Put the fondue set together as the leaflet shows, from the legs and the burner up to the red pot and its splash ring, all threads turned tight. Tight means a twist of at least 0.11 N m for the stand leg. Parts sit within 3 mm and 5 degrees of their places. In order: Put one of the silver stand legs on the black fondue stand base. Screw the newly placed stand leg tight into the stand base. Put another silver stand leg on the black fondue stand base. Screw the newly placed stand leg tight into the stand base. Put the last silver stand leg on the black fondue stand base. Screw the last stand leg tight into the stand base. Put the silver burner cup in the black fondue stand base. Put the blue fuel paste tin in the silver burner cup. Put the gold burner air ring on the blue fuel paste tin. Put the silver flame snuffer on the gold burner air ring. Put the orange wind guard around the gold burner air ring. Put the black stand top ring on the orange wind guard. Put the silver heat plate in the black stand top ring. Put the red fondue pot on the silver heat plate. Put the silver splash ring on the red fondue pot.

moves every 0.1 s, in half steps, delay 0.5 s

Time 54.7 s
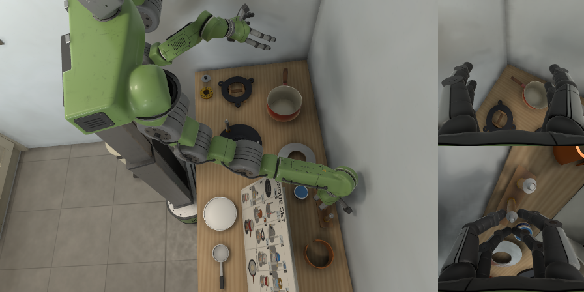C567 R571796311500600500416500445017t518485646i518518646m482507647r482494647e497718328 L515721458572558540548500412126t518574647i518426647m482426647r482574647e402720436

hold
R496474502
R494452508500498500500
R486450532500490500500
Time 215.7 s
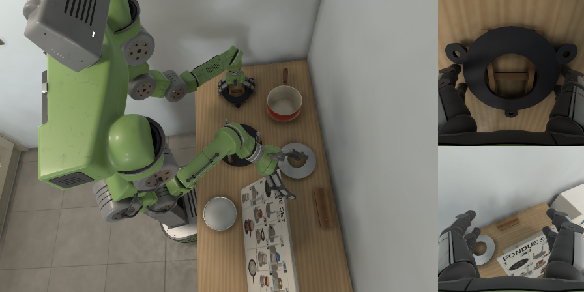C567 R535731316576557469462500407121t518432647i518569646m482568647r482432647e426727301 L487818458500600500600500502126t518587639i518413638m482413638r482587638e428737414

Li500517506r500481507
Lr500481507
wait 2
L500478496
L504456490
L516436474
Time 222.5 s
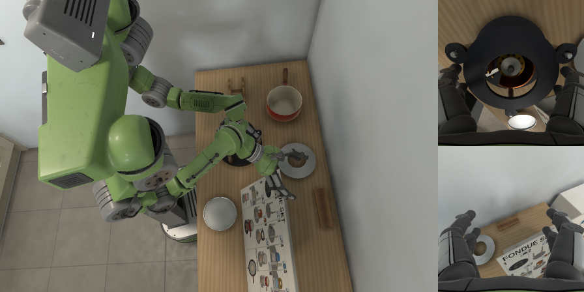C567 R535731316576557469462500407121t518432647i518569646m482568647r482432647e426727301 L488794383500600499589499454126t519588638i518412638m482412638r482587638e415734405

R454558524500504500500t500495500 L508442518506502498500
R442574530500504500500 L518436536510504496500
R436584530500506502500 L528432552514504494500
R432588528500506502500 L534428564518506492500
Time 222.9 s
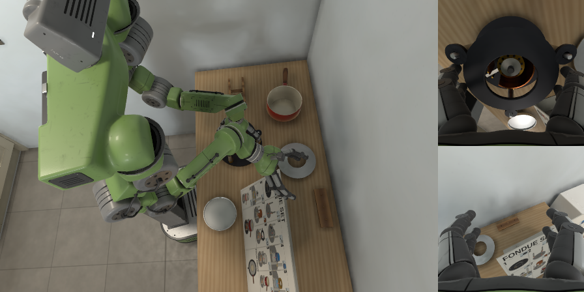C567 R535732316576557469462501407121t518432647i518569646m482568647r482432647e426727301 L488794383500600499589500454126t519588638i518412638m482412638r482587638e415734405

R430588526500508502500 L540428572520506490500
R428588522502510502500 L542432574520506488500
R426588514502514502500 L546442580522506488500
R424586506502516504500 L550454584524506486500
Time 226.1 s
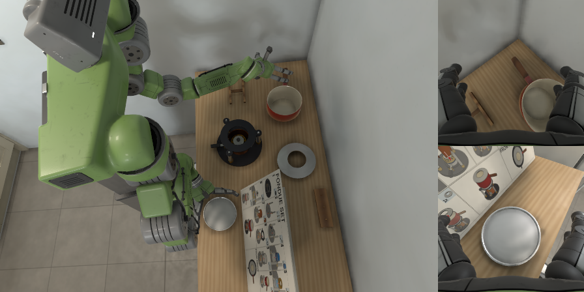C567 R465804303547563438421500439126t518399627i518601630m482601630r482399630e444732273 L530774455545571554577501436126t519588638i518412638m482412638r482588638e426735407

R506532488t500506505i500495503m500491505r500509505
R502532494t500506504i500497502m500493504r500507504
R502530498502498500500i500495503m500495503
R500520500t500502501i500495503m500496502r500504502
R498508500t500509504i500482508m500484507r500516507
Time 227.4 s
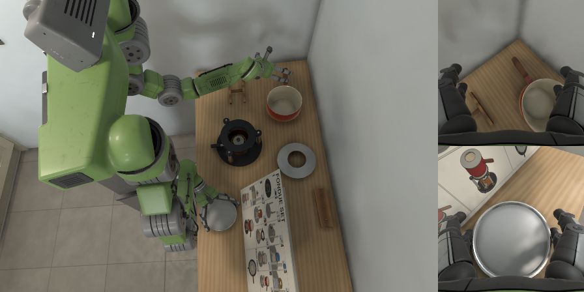C567 R468814301548563439421500439126t518418641i518579643m482579642r482420642e442736273 L530774455545571554577501436126t519588638i518412638m482412638r482588638e426735407

Rt500484498m500484504r500515504
Rt500491497m500481504r500518504
Rt500505500m500478505r500521505
Rt500502500m500475506r500523506
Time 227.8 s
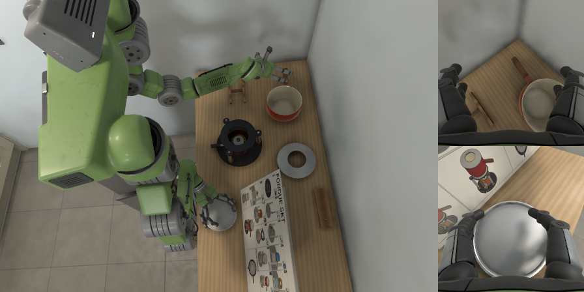C567 R468814301548563439421500439068t518449649i518533650m482577643r482424643e442736273 L530774455545571554577501436126t519588638i518412638m482412638r482588638e426735407

Rm500472506r500526506
R498486502m500470506r500528506
R498464504498498500500m500467506r500530506
R502446520498486500500m500465506r500533506
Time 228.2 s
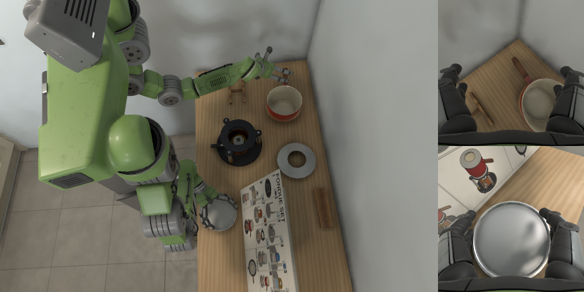C567 R468814301548563439421500439110t518434647i518560648m482577642r482423643e442736273 L530774455545571554577501436126t519588638i518412638m482412638r482588638e426735407

R508438544500468500500m500462506r500535506
R512434566500454498500m500460506r500538506
R514434576500444498500m500457506r500540506
R514434580498440500500m500455506r500542506
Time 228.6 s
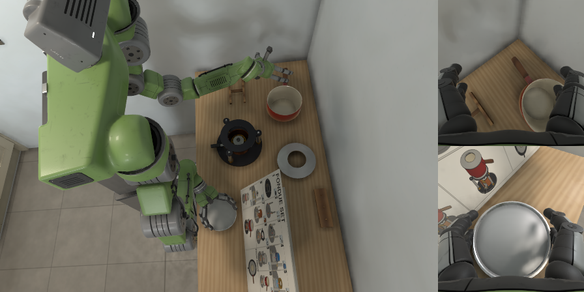C567 R468813301548563439421500439112t518436647i518564647m482577642r482424642e442736273 L530774455545571554577501436126t519588638i518412638m482412638r482588638e426735407

R516436580498440500500m500452505r500545506
R516438582500442498500m500450505r500547506 L498498500
R518442586502440498500m500448505r500549505
R520448588500440500500m500447505r500551505
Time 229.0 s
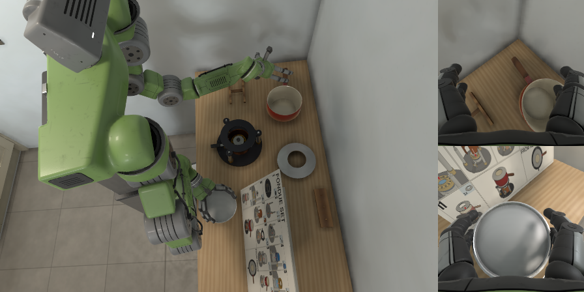C567 R469801310559563450436500423112t518436647i518564647m482577642r482424642e449731272 L530774455545571554577501436126t519588638i518412638m482412638r482588638e426735407

R521452590500440500500m500445505r500553505
R523460592502440498500r500554504
R523472594502440498500
R521486592502440500500m500445504
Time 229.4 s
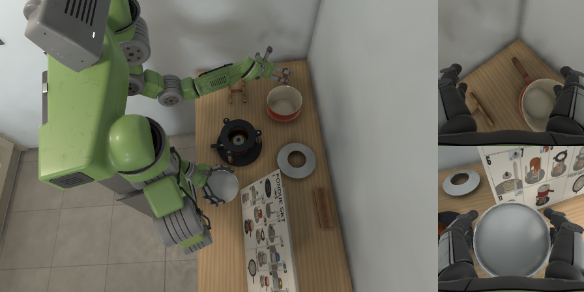C567 R474787328575563480475500403112t518436647i518564647m482577642r482424643e456727272 L530774455545571554577501436126t519588638i518412638m482412638r482588638e426735407

R520502586500438502500
R518518580502440502500
R516530574502442502500
R514530560504452500500
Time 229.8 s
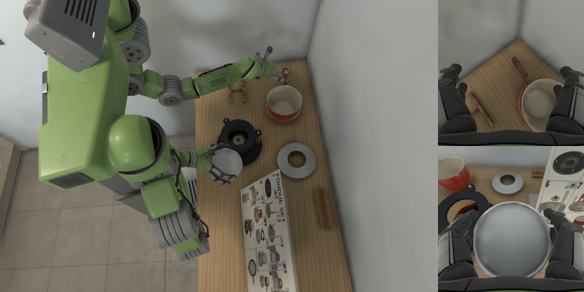C567 R479777349576563515520499402112t518436647i518564647m482576643r482425643e452726267 L530774455545571554577501436126t519588638i518412638m482412638r482588638e427735407

R512522542504464500500
R508514524504478500500
hold
R498502500
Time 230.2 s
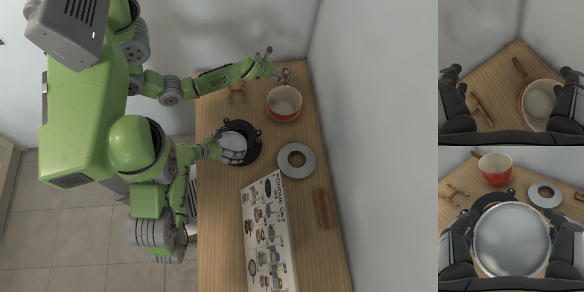C567 R483777369562564546560498420112t518436647i518564647m482577643r482425643e434727265 L530774455545571554577501436126t519588638i518412638m482412638r482588638e427735407

R498500500500500502500
Re494526500
R498498500
hold
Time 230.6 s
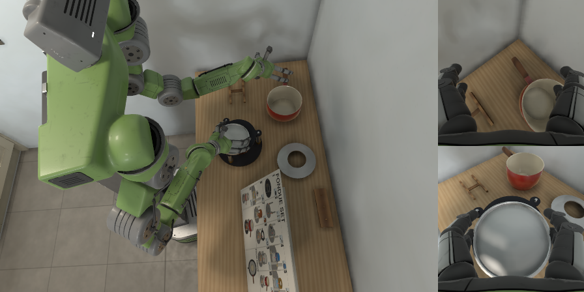C567 R485782379548563562580499440112t518436647i518564647m482577643r482425643e421729273 L530774455545571554577501436126t519588638i518412638m482412638r482588638e427735407

hold
hold
hold
hold
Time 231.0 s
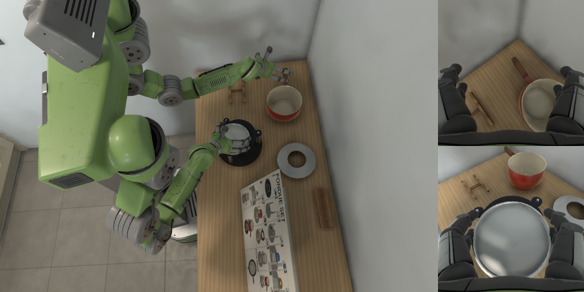C567 R485783379547563562580500440112t518436647i518564647m482577643r482425643e421730273 L530774455545571554577501436126t519588638i518412638m482412638r482588638e427735407

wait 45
R508500510
R516504522
R520504528498500502500
R520506526
R514508518
R506508510
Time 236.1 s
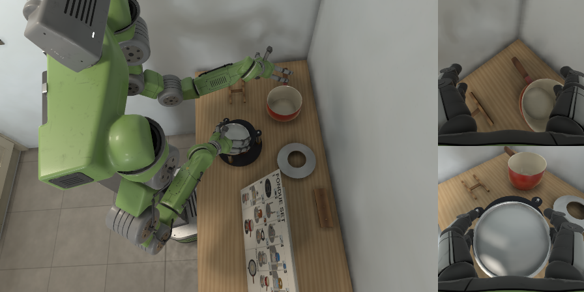C567 R486783379546563562580500440112t518436647i518564647m482577643r482425643e421730273 L530774455545571554577501436126t519588638i518412638m482412638r482588638e427735407

R500510502
R498510498
hold
hold
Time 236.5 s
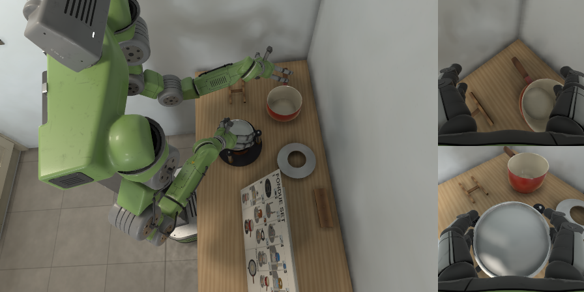C567 R490784385546564562580500440112t518436647i518564647m482577643r482425643e423733280 L530774455545571554577501436126t519588638i518412638m482412638r482588638e427735407

R498500500
hold
hold
hold
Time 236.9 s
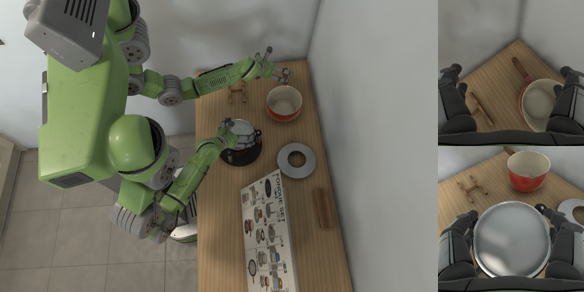C567 R491787386546564562580500440112t518436647i518564647m482577643r482425643e424734281 L530774455545571554577501436126t519588638i518412638m482412638r482588638e427735407

hold
hold
R496498500
hold
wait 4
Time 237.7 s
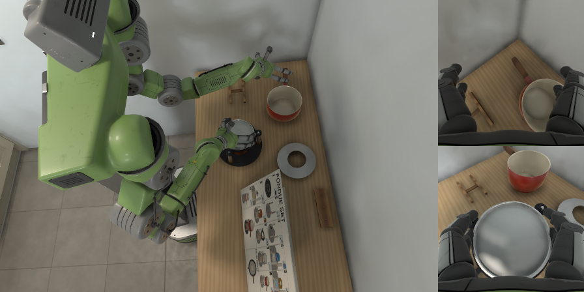C567 R491787386546564562580500440112t518436647i518564647m482577643r482425643e424734281 L530774455545571554577501436126t519588638i518412638m482412638r482588638e427735407

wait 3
Rt500499500i500503500m500447506r500551506
Rt500491500i500509500m500453510r500545510
Rt500485497i500514497m500461510r500537510
Rt500483494i500516494m500469509r500529509
R500500500t500484491i500516491m500475506r500522506
Ri500511493m500478505r500520505
Rm500480505r500518505
Rm500483504r500515504
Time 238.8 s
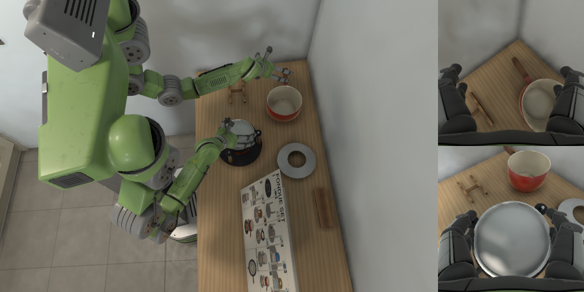C567 R490787386546564562580500440124t518430647i518571647m482577644r482424644e424734281 L530774455545571554577501436126t519588638i518412638m482412638r482588638e427735407

Rm500485504r500513503
Rm500488503r500511502
Rm500491503r500509502
Rm500493502r500507502
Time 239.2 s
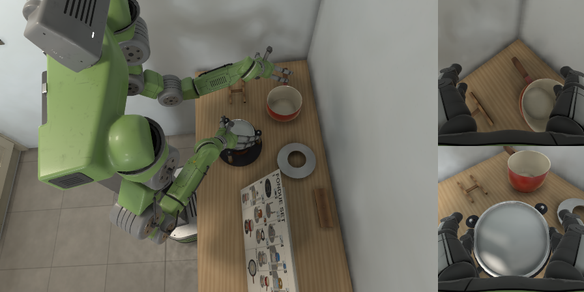C567 R491787386546564562580500440126t518412638i518587638m482577644r482423644e424734281 L530774455545571554577501436126t519588638i518412638m482412638r482588638e427735407

Rm500495502r500504502
Rm500497501r500502501
Rm500499500r500500501
Rm500502499r500499500
Rm500503498r500497499
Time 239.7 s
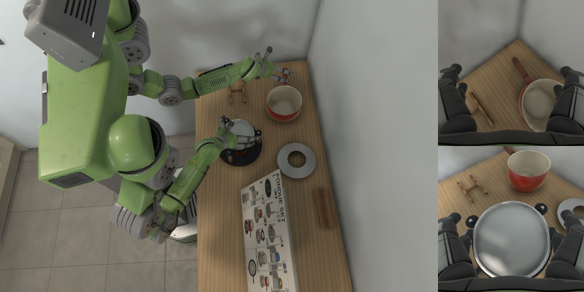C567 R491787386546564562580500440126t518411637i518588637m482577643r482422642e424734281 L530774455545571554577501436126t519588638i518412638m482412638r482588638e427735407

Rm500505498r500496498
Rm500507497r500494497
Rm500507497r500494497
Rm500505497r500495497
Rm500503498
hold
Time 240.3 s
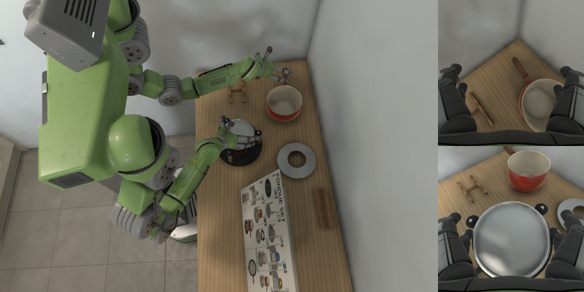C567 R491787386546564562580500440126t518411637i518588637m482580641r482419642e424734281 L530774455545571554577501436126t519588638i518412638m482412638r482588638e427735407

hold
R498486500
R500464504500502500500
R514450522500508502500
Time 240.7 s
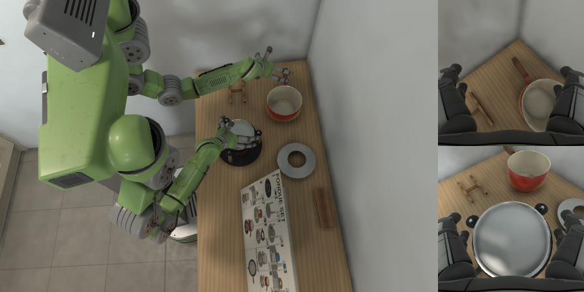C567 R491787386546564562580500440126t518411637i518588637m482587638r482413638e424734281 L530774455545571554577501436126t519588638i518412638m482412638r482588638e427735407

R532446548498518502500
R554448562496526502500
R572450566496532504500
R592458547496532504500
R604472515496532504500
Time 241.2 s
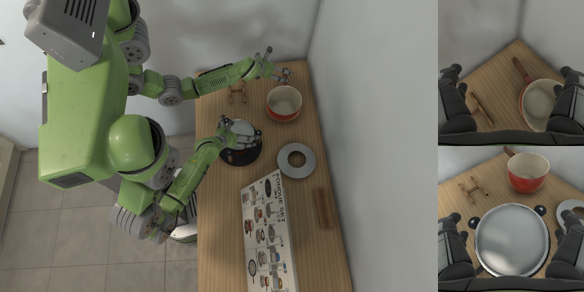C567 R491783386546564562580500440126t518411637i518588637m482588637r482412637e424733281 L530774455545571554577501436126t519588638i518412638m482412638r482588638e427735407

R608484479496530504500
R606488455498526502500
R598490435498522502500
R588488422498518502500
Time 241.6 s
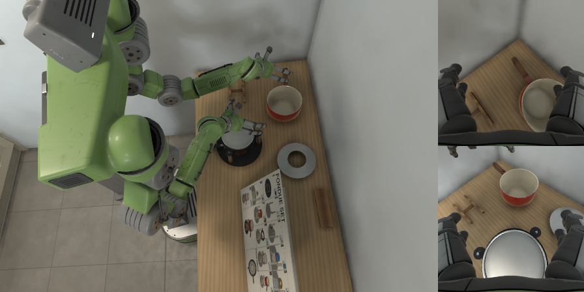C567 R502772398555566552568501427126t518411637i518588637m482588637r482412637e434737297 L530774455545571554577501436126t519588638i518412638m482412638r482588638e427735407

R578484412498516500500
R571482404498514500500
R561482404498512502500
R551480406498512500500
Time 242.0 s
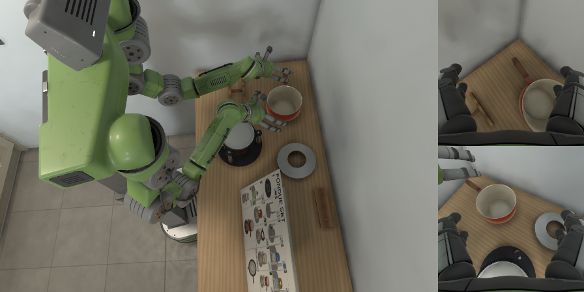C567 R526768396562569537551501414126t518411637i518588637m482588637r482412637e441737311 L530774455545571554577501436126t519588638i518412638m482412638r482588638e426735407

R538482422498510500500
R526488446 Lt500501499i500499499m500499499r500501499
R514492468 L500502494496492502500t500507495i500493495m500493495r500507495
R504496488500502498500 L504506488492482504500t500508493i500491494m500491494r500509494
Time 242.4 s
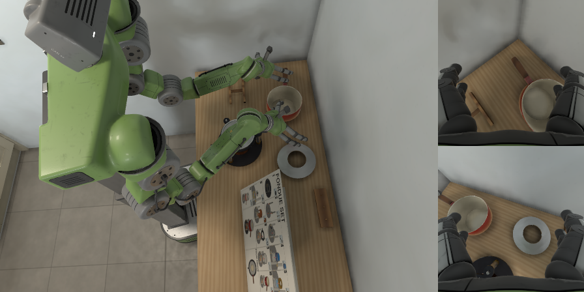C567 R544765377565570529540501408126t518411637i518588637m482588637r482412637e443736312 L530774455545571554577501436126t519588638i518412638m482412638r482588638e426735407

R500498498 L512508480488468508500
Re506510504 L516512472482454512500
L518512468476446512500
L516514466474444510500t500501500
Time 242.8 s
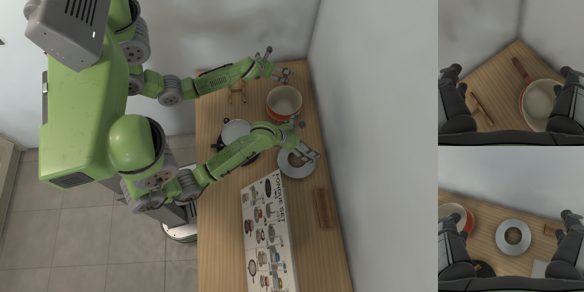C567 R553762361566571525535501406126t518411637i518588637m482588637r482412637e445735311 L530774455545571554577501436126t519588637i518412638m482412638r482588637e426735407

L516514466474444506500
L516514466472444502500
L514514468472444500500
L514516470472444498500
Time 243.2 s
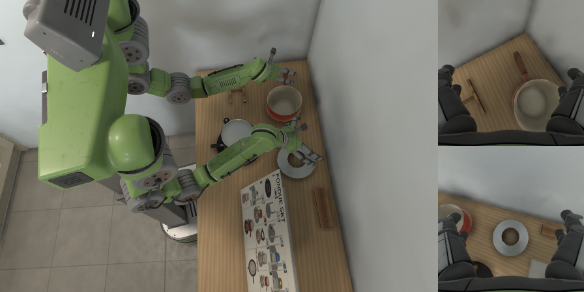C567 R554761359567571524534500406126t518411637i518588637m482588637r482412637e445736311 L532776451528578556589500455126t519596631i518404632m482404632r482594633e438732407

L514516470472446494500
L514516468472444492500
L512516470474444490500
L512516470476446486500
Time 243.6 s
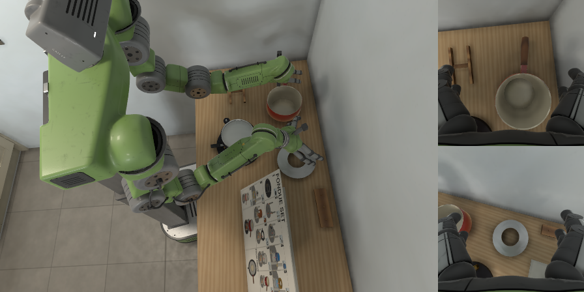C567 R554761359567571524534500406126t518411637i518588637m482588637r482412637e445736311 L535780444502589546600500496126t519597631i518403632m482403632r482594633e457725408

L510516470478446484500
L510514472480448482500
L508512476486458484500
L504510482490470488500
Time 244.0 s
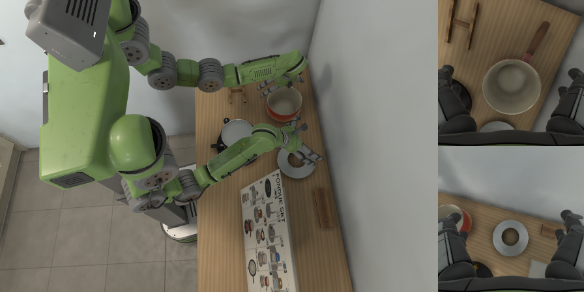C567 R554761359567571524534500406126t518411637i518588637m482588637r482412637e444736311 L538784436490596525593500538126t519597631i518403632m482403632r482594633e468721411

L502504488494482492500
hold
hold
L498498500500500500500
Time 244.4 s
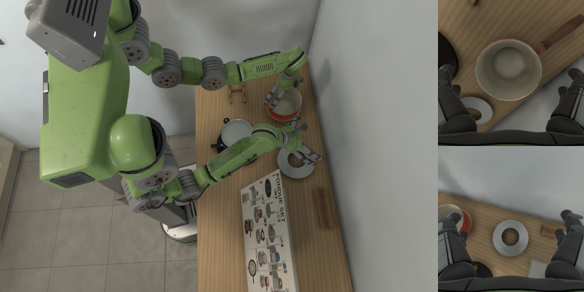C567 R554761359567571524534500406126t518411637i518588637m482588637r482412637e444736311 L542788429495600506570500572126t519597631i518403632m482403632r482594633e469722413

hold
L496510502
L496528504498502500500
L498538504
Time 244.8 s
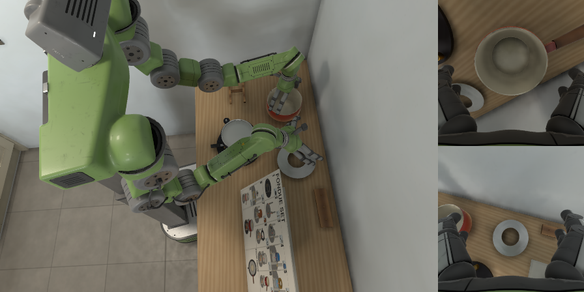C567 R554761359567571524534500406126t518411637i518588637m482588637r482412637e444736311 L543790427500600501558499581126t519597631i518403632m482403632r482594633e466725413

L498538502t500499501i500501500m500501500r500499500
L498534500i500501501r500499501
L498530500t500493504i500510506m500510506r500489506
L498520500t500497503i500503502m500503502r500498501
Lt500495503i500507504m500508505r500492504
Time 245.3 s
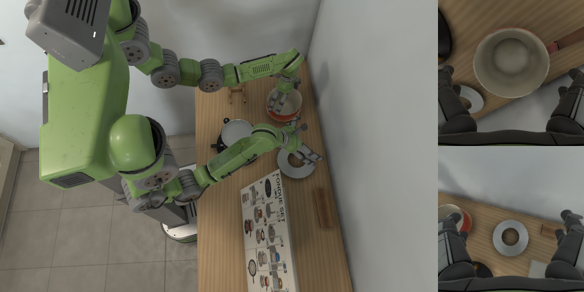C567 R554761359567571524534500406126t518411637i518588637m482588637r482412637e444736311 L542793427500600500558500581126t519597631i518403632m482403632r482594633e467725414

L498500500t500488507i500518508m500520509r500482508
Lt500501500i500501501m500500501r500503499
Lt500498502m500498499
Li500504502m500505503r500496502
